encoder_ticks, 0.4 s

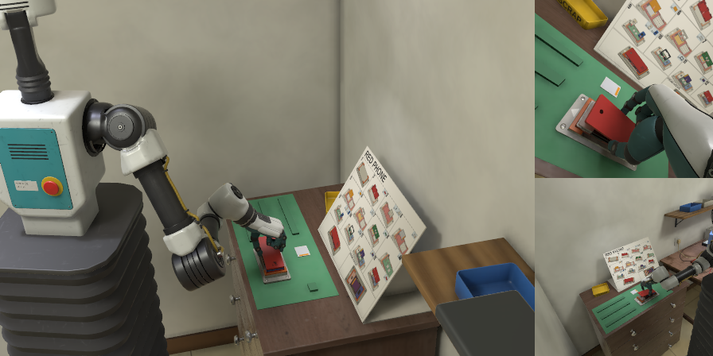R joints -29 27 113 -15 -78 88, 250 -438 52, 1 -1 -100, 33 -95 1, 27, tips 16 18 124, 19 76 125, 6 45 63, -10 43 56, -22 42 50. Torso joints 460. Base. Camera -1275 -688 1196, 85 14 -51, 13 -99 -5
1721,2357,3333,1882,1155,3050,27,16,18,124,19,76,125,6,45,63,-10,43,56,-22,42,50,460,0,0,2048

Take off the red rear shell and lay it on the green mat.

1648,2516,3315,1984,1228,3151,13,19,41,120,17,53,120,6,45,62,-10,43,56,-22,42,50,460,0,0,2048
